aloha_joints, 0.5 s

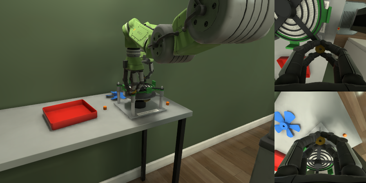R joints -14 22 45 32 138 122 -75, 607 -66 957, 0 0 -100, -69 -72 0, 0, tips 19 -5 146, 18 8 146, -18 6 146, -18 -7 145. L joints -13 -29 86 46 47 -130 62, 457 110 958, 0 0 -100, -100 -2 0, 0, tips 19 6 146, 18 -7 146, -18 -7 146, -18 7 145. Torso joints 800. Base. Camera -171 515 1205, 78 -53 -32, -56 -83 2
[-0.235, -0.503, 1.499, 0.803, 0.812, -2.265, 1.076, 0.00, 0.019, 0.006, 0.146, 0.018, -0.007, 0.146, -0.018, -0.007, 0.146, -0.018, 0.007, 0.145, -0.243, 0.386, 0.788, 0.554, 2.406, 2.136, -1.305, 0.00, 0.019, -0.005, 0.146, 0.018, 0.008, 0.146, -0.018, 0.006, 0.146, -0.018, -0.007, 0.145, 0.800, 0.000, 0.000, 0.000]

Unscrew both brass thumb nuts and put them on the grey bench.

[-0.233, -0.505, 1.493, 0.817, 0.819, -2.268, 2.214, 0.00, 0.019, -0.001, 0.143, 0.018, 0.004, 0.141, -0.018, 0.004, 0.140, -0.018, -0.003, 0.141, -0.245, 0.379, 0.877, 0.432, 2.434, 2.080, -2.342, 0.00, 0.018, 0.002, 0.142, 0.018, -0.004, 0.141, -0.018, -0.006, 0.140, -0.018, 0.004, 0.140, 0.800, 0.000, 0.000, 0.000]
